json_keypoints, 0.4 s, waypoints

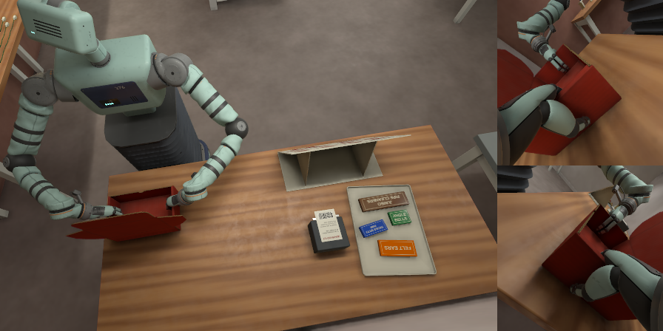R 456 -128 20, 1 2 -100, 8 100 2, 4, tips 12 34 104, 18 49 104, 3 52 104. L 459 130 27, -3 -6 -100, -5 100 -6, 3, tips 14 -36 102, 18 -52 104, 3 -53 105. Base. Camera 821 406 1053, -43 3 -90, 16 99 -4
{"right": {"points": [454.2, -130.4, 139.5, 454.8, -139.5, 19.3, 456.6, -115.8, 19.8], "thumb": [11.7, 34.1, 103.9], "index": [18.4, 49.4, 103.5], "middle": [3.2, 51.6, 103.5]}, "left": {"points": [462.2, 137.4, 146.9, 458.2, 141.7, 26.4, 459.4, 118.3, 27.9], "thumb": [13.9, -36.2, 101.8], "index": [18.2, -51.8, 104.3], "middle": [2.9, -52.7, 104.6]}, "base": [0.0, 0.0, 0.000]}

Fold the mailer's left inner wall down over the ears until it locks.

{"right": {"points": [453.8, -133.2, 132.0, 454.0, -138.3, 11.6, 455.5, -118.4, 12.5], "thumb": [16.3, 60.9, 89.6], "index": [17.1, 36.1, 97.8], "middle": [3.4, 47.1, 101.8]}, "left": {"points": [463.1, 138.3, 132.5, 458.9, 142.2, 12.2, 459.8, 122.2, 13.2], "thumb": [14.9, -50.2, 94.7], "index": [17.2, -39.6, 99.2], "middle": [3.9, -44.5, 101.4]}, "base": [0.0, -0.3, -0.001]}
